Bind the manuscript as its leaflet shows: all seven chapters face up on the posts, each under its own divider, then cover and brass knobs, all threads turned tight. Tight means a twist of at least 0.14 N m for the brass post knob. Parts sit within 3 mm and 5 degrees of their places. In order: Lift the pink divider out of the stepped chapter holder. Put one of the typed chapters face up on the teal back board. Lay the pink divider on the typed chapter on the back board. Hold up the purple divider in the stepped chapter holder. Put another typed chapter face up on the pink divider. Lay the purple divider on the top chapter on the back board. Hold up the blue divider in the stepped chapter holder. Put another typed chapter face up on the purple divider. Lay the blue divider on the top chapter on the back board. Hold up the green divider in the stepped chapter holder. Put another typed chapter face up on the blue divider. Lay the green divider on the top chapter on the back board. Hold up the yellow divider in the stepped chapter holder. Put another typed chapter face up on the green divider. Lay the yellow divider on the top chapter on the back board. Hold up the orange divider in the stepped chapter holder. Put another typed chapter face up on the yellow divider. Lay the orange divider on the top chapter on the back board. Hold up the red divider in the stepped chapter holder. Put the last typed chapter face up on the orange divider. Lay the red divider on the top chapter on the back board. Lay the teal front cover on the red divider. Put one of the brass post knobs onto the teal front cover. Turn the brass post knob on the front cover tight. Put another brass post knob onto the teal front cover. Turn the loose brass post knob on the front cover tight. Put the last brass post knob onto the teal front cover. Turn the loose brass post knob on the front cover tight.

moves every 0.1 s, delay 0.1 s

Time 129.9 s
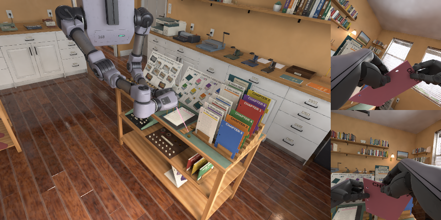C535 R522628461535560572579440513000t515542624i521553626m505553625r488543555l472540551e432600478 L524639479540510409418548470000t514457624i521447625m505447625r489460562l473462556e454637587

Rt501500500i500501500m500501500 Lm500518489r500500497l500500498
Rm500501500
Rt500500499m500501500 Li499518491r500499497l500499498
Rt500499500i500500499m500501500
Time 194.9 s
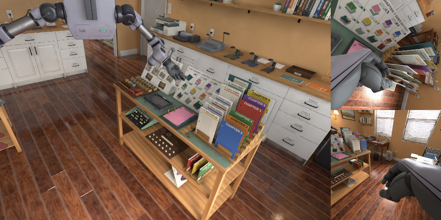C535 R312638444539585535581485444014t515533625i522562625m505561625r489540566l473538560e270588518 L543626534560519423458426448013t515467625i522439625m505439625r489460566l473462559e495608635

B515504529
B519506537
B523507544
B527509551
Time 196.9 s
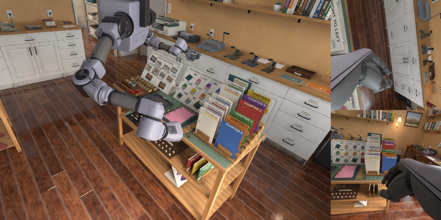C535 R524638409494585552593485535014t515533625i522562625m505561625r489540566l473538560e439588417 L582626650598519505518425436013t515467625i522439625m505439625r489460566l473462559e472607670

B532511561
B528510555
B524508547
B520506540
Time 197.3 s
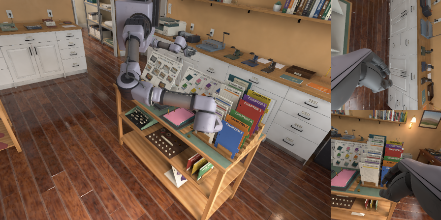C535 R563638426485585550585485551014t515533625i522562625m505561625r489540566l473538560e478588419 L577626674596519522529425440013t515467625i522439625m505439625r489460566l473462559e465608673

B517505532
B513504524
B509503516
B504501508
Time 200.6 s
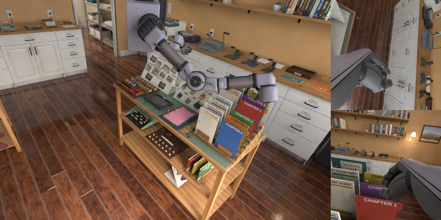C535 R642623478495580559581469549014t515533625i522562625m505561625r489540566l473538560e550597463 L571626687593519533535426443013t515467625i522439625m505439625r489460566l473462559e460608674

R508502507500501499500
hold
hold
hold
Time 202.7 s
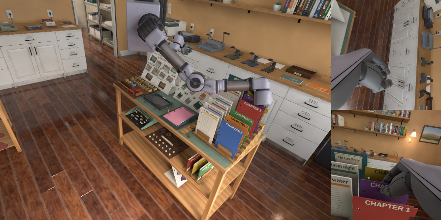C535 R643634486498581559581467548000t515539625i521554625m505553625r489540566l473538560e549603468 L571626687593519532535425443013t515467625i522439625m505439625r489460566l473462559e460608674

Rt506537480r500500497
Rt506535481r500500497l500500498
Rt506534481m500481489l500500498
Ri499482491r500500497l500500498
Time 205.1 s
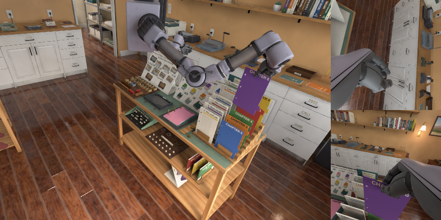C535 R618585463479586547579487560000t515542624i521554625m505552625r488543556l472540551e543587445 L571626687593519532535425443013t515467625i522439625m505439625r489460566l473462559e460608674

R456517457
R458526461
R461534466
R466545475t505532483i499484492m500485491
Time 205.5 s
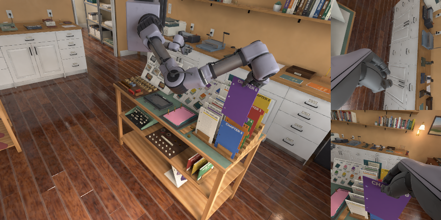C535 R600593446479586547579486560000t515542624i521554625m505552625r488543556l472540551e518583426 L571626687593519532535425443013t515467625i522439625m505439625r489460566l473462559e460607674

R473552483501500500500t505535481i499482492m500484490
R481557492
R486560498
R489558501500501500500
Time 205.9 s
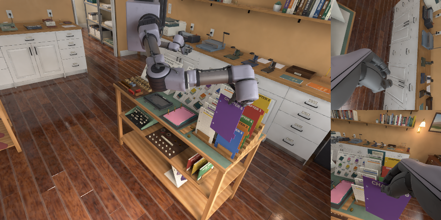C535 R588614438479585548579486560000t515542624i521554625m505552625r488543556l472540551e502578419 L571626687593519532535425443013t515467625i522439625m505439625r489460566l473462559e460608674

R491553502
R493539501
R496524501500500499500
R498511500
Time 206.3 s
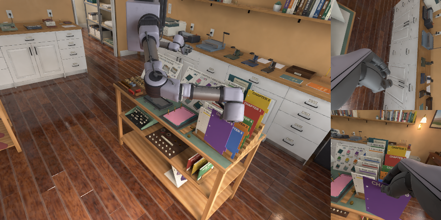C535 R584635439479585549579485559000t515542624i521554625m505552625r488543556l472540551e500587422 L571626687593519532535426443013t515467625i522439625m505439625r489460566l473462559e460608674

Rt505528486i499486493m500487493
Rt504525488i499487494m500489494
hold
hold
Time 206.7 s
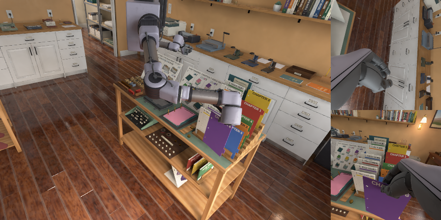C535 R583638439480585549579485559000t515542624i521554625m505552625r488543556l472540551e499588423 L571626687593519532535425443013t515467625i522439625m505439625r489460566l473462559e460608674

B498499495
B495498487
R500500499 B491497477
B488496467
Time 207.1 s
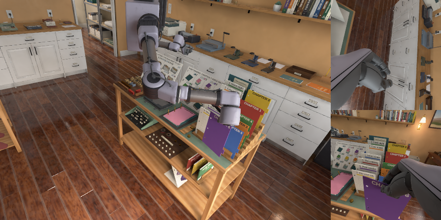C535 R581638437481585549580485558000t515542624i521554625m505552625r488543556l472540551e496588422 L572626685593519531534426443013t515467625i522439625m505439625r489460566l473462559e461608674

B485494458
B481493450
B478492443
B475491434
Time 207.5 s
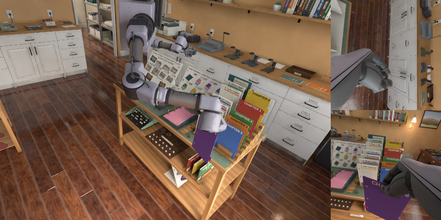C535 R561638423486585551586485548000t515542624i521554625m505552625r488543556l472540551e475588418 L580626671596519520528425439013t515467625i522439625m505439625r489460566l473462559e468608672

B474491430
B472491425
B470490420
B469489416
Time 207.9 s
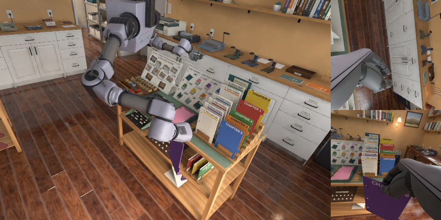C535 R521638405497585552594485530000t515542624i521554625m505552625r488543556l472540551e437588417 L591626644598519501515426435013t515467625i522439625m505439625r489460566l473462559e481608667

B469489416
B468490415
B468490416
B469490419
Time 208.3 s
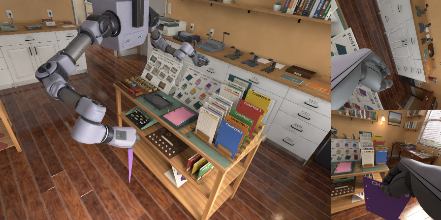C535 R470638394510585551599485506000t515542624i521554625m505552625r488543556l472540551e391588426 L595626608595519477499426433013t515467625i522439625m505439625r489460566l473462559e495608658

B471490422
B473491427
Rt503525488 B475491431
B477492437
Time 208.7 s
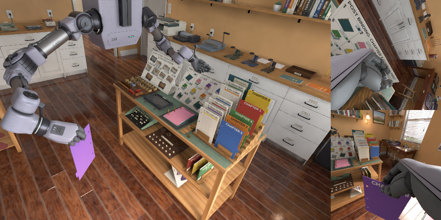C535 R420638395522585548597485483000t515542624i521554625m505552625r488543556l472540551e351588445 L591626575588519456484426435013t515467625i522439625m505439625r489460566l473462559e505608646

B479492444
Rt503527487i499486494 B482493452
Rt503525488i499487494 B485495461
B489496471
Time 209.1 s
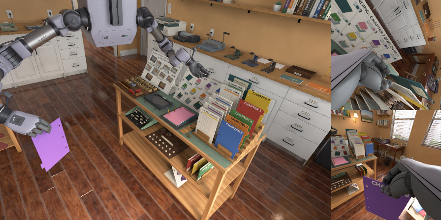C535 R385638403529585544593485467000t515542624i521554625m505552625r488543556l472540551e325588464 L584626552579519442473426439013t515467625i522439625m505439625r489460566l473462559e511608637

B493497480
B497498490
hold
hold
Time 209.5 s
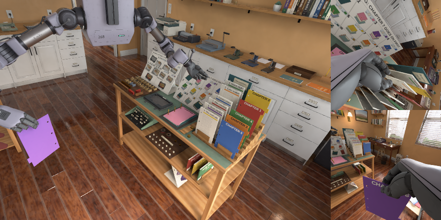C535 R372638408532585542591485461000t515542624i521553625m505552625r488543556l472540551e316588472 L580626544575519437469425441013t515467625i522439625m505439625r489460566l473462559e513608633

hold
hold
L500504502501497496500
L501508505502493491500
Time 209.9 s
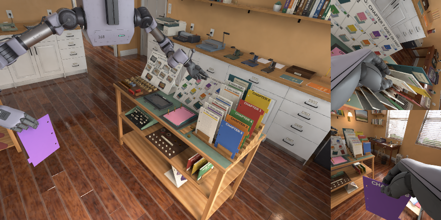C535 R373638408532585542591485462000t515542624i521553625m505552625r488543556l472540551e316588472 L580626544575519437469426441013t515467625i522439625m505439625r489460566l473462559e513608633

L500518508504488485500
L500524509506485480500
L497528506508485479500
L495527500510489481500
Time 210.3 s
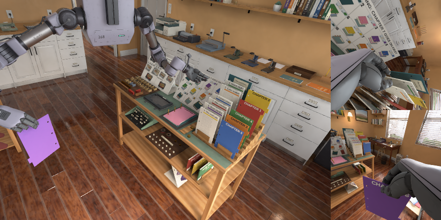C535 R373638408532585542591485462000t515542624i521553625m505552625r488543556l472540551e316588472 L582632547586506450465435432013t515467625i522439625m505439625r489460566l473462559e493626621

L494527493511493484500
L493530488513495486500
L492529484513498489500
L492528481513501492500
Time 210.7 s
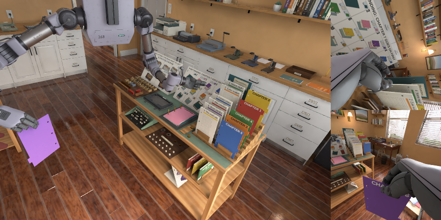C535 R372638408532585542591485462000t515542624i521553625m505552625r488543556l472540551e316588472 L579643546591492460461456419013t515467625i522439625m505439625r489460566l473462559e481635607

L493526478512503494500
L493526475512504495500
L493528467513507496500
L493532459515509497500
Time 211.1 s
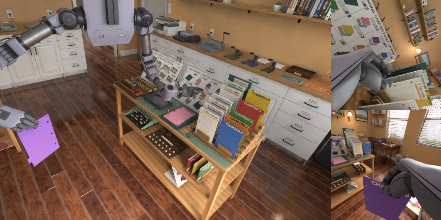C535 R372638408532585542591485462000t515542624i521553625m505552625r488543556l472540551e316588472 L576654536589489456455476414013t515467625i522439625m505439625r489460566l473462559e479637597

L493533455515511499500
L494529457513511500500
L496522467510509500500
L498514479506506500500
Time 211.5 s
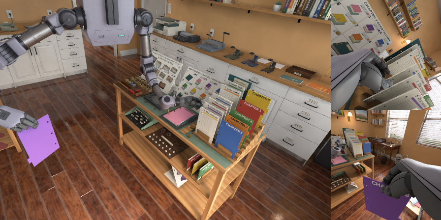C535 R372638408532585542591485462000t515542624i521553625m505552625r488543556l472540551e316588472 L572668518582497443443495418013t515467625i522439625m505439625r489460566l473462559e480638584

L499507490503503501500
hold
hold
hold
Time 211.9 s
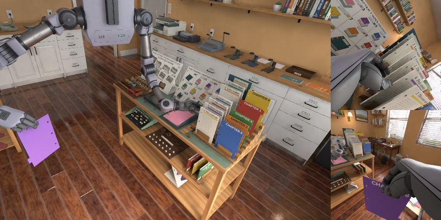C535 R372638408532585542591485462000t515542624i521553625m505552625r488543556l472540551e316588472 L571672512579500439439500421013t515467625i522439625m505439625r489460566l473462559e481638580

hold
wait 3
L504499496
L508499491
L512498486
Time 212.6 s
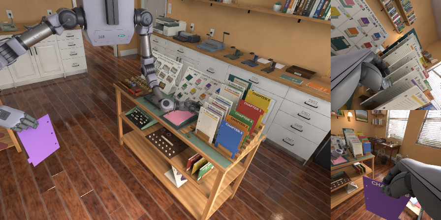C535 R372638408532585542591485462000t515542624i521553625m505552625r488543556l472540551e316588472 L572672512579500439439500421013t515467625i522439625m505439625r489460566l473462559e482638579

L513499484501500499500
L512499485
L510499488t500498500i500502500m500502500
L506499493t500494500i500505500m500505500
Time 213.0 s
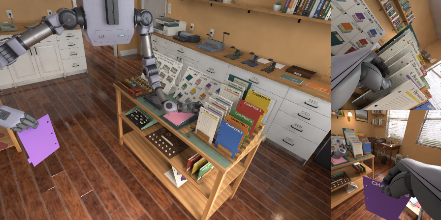C535 R372638408532585542591485462000t515542624i521553625m505552625r488543556l472540551e316588472 L577671506579500439439501421013t515467625i522439625m505439625r489460566l473462559e487637572

hold
Lt500495500i500505500m500505500
Lt500495500i500505500m500505500
Lt500495500i499505500m500505500
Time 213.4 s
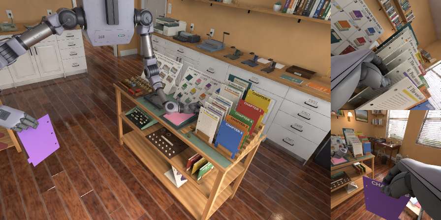C535 R372638408532585542591485462000t515542624i521553625m505552625r488543556l472540551e316588472 L579671504579500439439501421003t515462625i521444625m505444625r489460566l473462559e488636570

Lt501492497i500504498m500503498
Lt503478490i499510495m500509494r500500498l500500498
Lt505466481i499516491m500515490r500500497
Lt505465480i499518491m500516490r500500497l500500497
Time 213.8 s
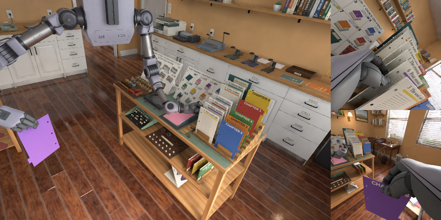C535 R372638408532585542591485462000t515542624i521553625m505552625r488543556l472540551e316588472 L578671504579500439439501421000t515460624i521446625m505446625r489460565l473462559e488636570

Lt505466481i498519491m500517490r500500497
Lt505467482r500500497l500500498
Ll500500498
Lr500499497l500500498
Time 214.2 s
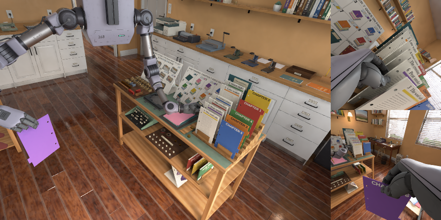C535 R372638408532585542591485462000t515542624i521553625m505552625r488543556l472540551e316588472 L579671504579500439439501421000t515458624i521446625m505446625r489460560l473462555e488636570

L499500501
L496495504r500499497l500499498
L491489509
Rm500490495 L482486519
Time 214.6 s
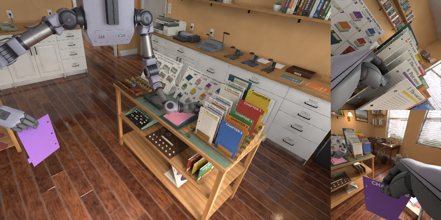C535 R372638408532585542591485462000t515542624i521553625m505552625r488543556l472540551e316588472 L577669505579500439439501421000t514458624i521446625m505446625r488458557l473462553e487637572

L473488529r500499499l500499498
L463489540
L458491545
L458492546499500500500
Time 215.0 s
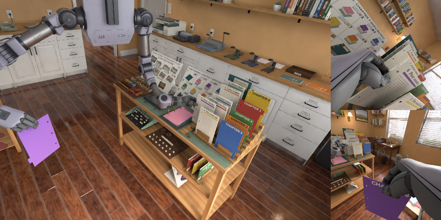C535 R372638408532585542591485462000t515542624i521553625m505552625r488543556l472540551e316588472 L567665516579501439439501421000t514458624i521446625m505446625r488458556l472461551e476639587

L461493544497500502500
L471498536493500506500
L482505527488500511500
L491510521483499516500
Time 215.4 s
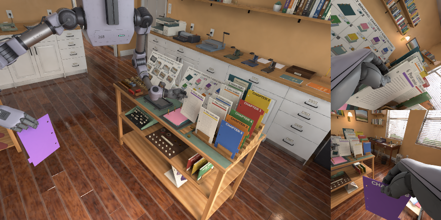C535 R372638408532585542591485462000t515542624i521553625m505552625r488543556l472540551e316588472 L551663536579503438439491422000t514458624i521446625m505447625r488457556l472460551e461635606

L494513519481499519500
L495514518481499521500t507467482l500499500
L495514519481499522500
L495513519480499521500
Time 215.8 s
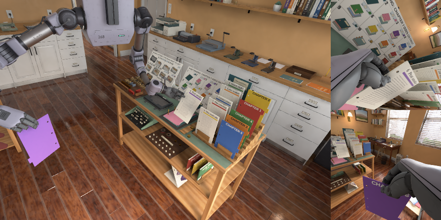C535 R372638408532585542591485462000t515542624i521553625m505552625r488543556l472540551e316588472 L548669544578509438448454428000t515458624i521446625m505447625r488457556l472460551e455631614

L495513519480499521500
L495514519481499522500
L496514519481500522500
L496514520480500522500
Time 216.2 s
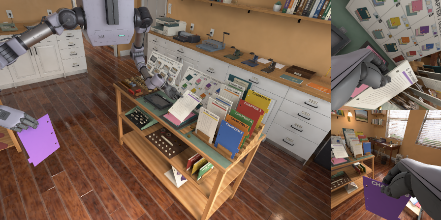C535 R372638408532585542591485462000t515542624i521553625m505552625r488543556l472540551e316588472 L546675552575515435469422445000t515458624i521446625m505447624r488457556l472460551e455626625

L495514520480499522500
L495514520481499522500
L495515519481499521500
L497518516484500518500
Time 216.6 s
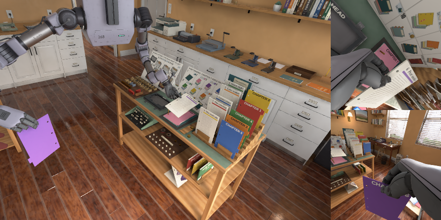C535 R372638408532585542591485462000t515542624i521553625m505552625r488543556l472540551e316588472 L544681560570519431497405470000t515458624i521446625m505447624r488457556l472460551e463617639

L498521512488500514500
L498524507493500508500
L499525504
L499519501
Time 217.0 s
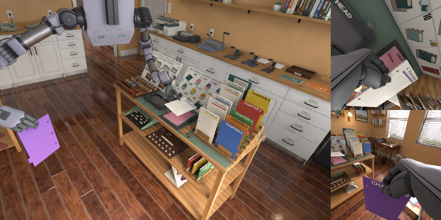C535 R373638408532585542591485462000t515542624i521553625m505552625r488543556l472540551e316588472 L543690564567520428513402485000t515458624i521446625m505447624r488457556l472460551e470612645

L500511500
L501504500
hold
L500500500500500501500
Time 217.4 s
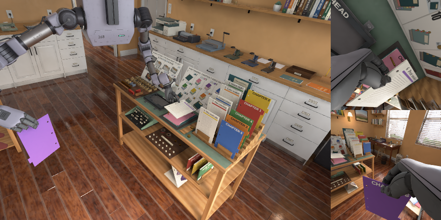C535 R372638408532585542591485462000t515542624i521553625m505552625r488543556l472540551e316588472 L543694564566520428513402484000t515458624i521446625m505447624r488457556l472460551e468615642

hold
hold
hold
L500501500500500499500
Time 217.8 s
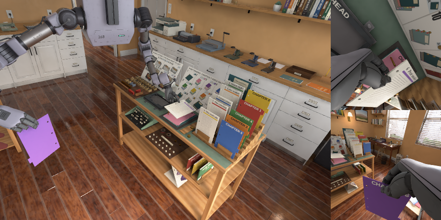C535 R372638408532585542591485462000t515542624i521553625m505552625r488543556l472540551e316588472 L543694564566521428514402484000t515458624i521446625m505447624r488457556l472460551e469615642

L500503500501500498500
L500505500503500498500
L500505499503500498500
L500506500503499499500
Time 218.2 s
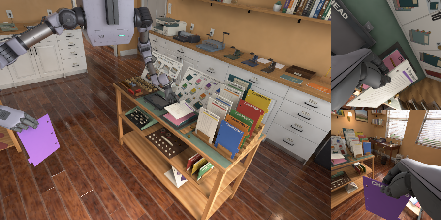C535 R372638408532585542591485462000t515542624i521553625m505552625r488543556l472540551e316588472 L543696564567522429512402481000t515458624i521446625m505447624r488457556l472460551e468616641

L500505500503499499500
L500505500502500500500
L500506500501500501500
L500506500501500501500
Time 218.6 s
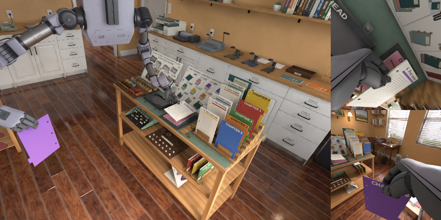C535 R372638408532585542591485462000t515542624i521553625m505552625r488543556l472540551e316588472 L543698564567524430511403478000t515458624i521446625m505447624r488457556l472460551e466618639

L500506500501500501500t505467482i498520490m500516491
L500505500501500501500
L500505500501500501500
L501505499502500502500
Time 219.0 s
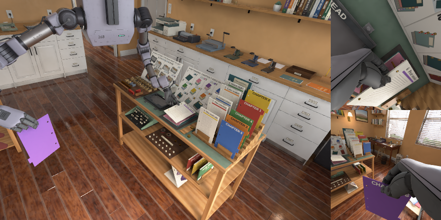C535 R372638408532585542591485462000t515542624i521553625m505552625r488543556l472540551e316588472 L543700564567525430512404477000t515458624i521446625m505447625r488457556l472460551e466619637

L501505499503500503500
L501504499506500505500
L501504500508500508500
L501503499508500509500
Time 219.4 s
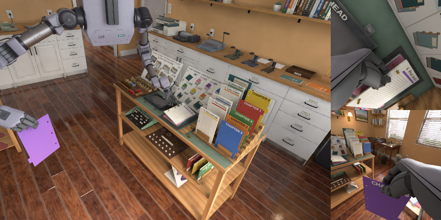C535 R372638408532585542591485462000t515542624i521553625m505552625r488543556l472540551e316588472 L543703564565534432518406470000t515458624i521446625m505447624r488457556l472460551e467620636

L500503499507500507500
L499502499505500504500
hold
hold
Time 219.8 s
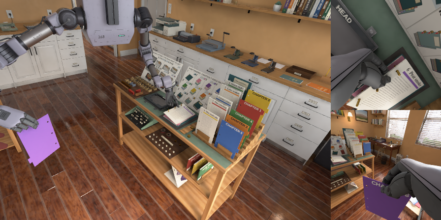C535 R372638408532585542591485462000t515542624i521553625m505552625r488543556l472540551e316588472 L543704564562545436525411462000t515458624i521446625m505447625r488457556l472460551e470621634

hold
Lt503482493i499511496m500509496
Lt501500500i500501500m500501500
Lt500501500i500499500m500499500
hold
Lt500500499i500500499m500499499
Lt500501499i500500499
Lt500504500i500497499m500496499
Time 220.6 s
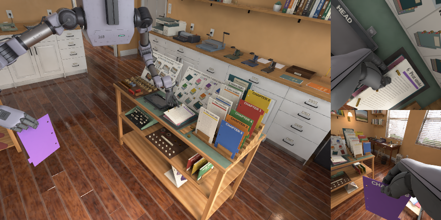C535 R372638408532585542591485462000t515542624i521553625m505552625r488543556l472540551e316588472 L543704564562545436525411462001t515460624i521443625m505444625r488457556l472460551e470621634

Lt500504500i500496499
Li500496500
Lt500501500
Li500500501m500501500
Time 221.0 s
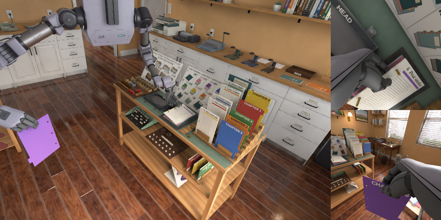C535 R372638408532585542591485462000t515542624i521553625m505552625r488543556l472540551e316588472 L543704564562545436526411462009t515464623i522439625m505440625r488457556l472460551e470621634

Li500501500
R505500502 Lt500499500i500502500
R514499505500498499500 L501498500m500501500
R525498509501497497500 L499497503
R534497512501496496500 L494498507
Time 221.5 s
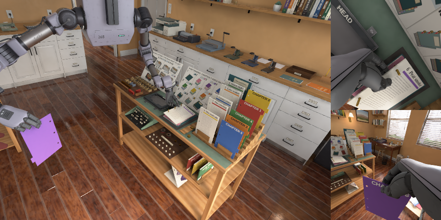C535 R376638409532585542592484463000t515542624i521553625m505552625r488543556l472540551e316589472 L543704564562545436526411462008t515463624i522440625m505441625r488457556l472460551e470621634

R543497516501495496500 L489498511
R551497520501494495500 L487496513
R556497521501493494500 L491486510
R557496521501493494500 L496471505500500499500t500501500r500501504l500502503
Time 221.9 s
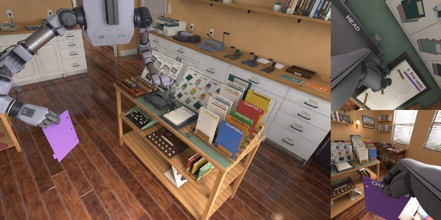C535 R395637416534582546593479470000t515542624i521553625m505552625r488543556l472540551e322598472 L539702569562545436526411462007t515463624i522440625m505441625r488457556l472460551e468618638

R559496521501493493500 L504459494502503492500t500506501i500496500m500496500r500501505l500501504
R557496521501493494500 L513455480506508480500t500507501i500495500m500494500r500501505l500501504
R558496520502493494500 L516454468509511469500r500501505l500501505
R557495520502494494500 L516457462511512464500t500503500r500501505
